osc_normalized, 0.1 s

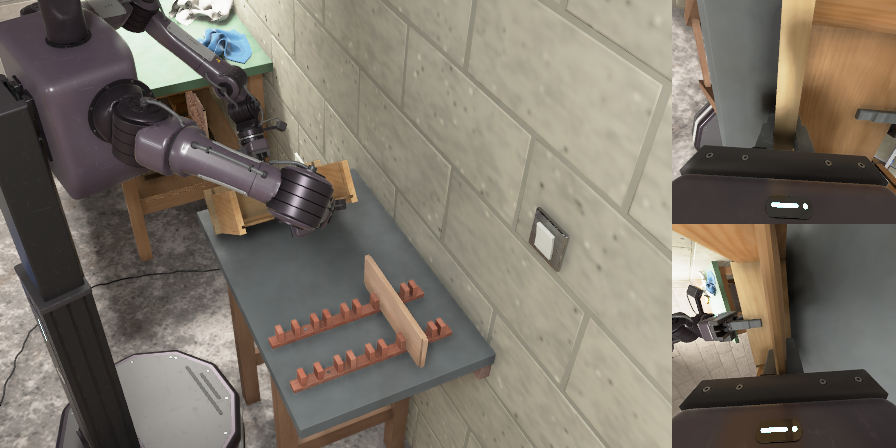R 422 -125 115, 18 75 -63, -14 -61 -78, 6. L 458 33 71, -14 -63 -77, -17 -75 64, 22. Base. Camera -290 -1264 1286, 45 59 -67, 80 -60 0

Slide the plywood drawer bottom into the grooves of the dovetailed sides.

[0.001, 0.001, 0.002, 0.001, 0.003, -0.007, 0.28, 0.000, 0.000, 0.000, 0.000, 0.000, 0.000, 1.00, 0.000, 0.000, 0.000]
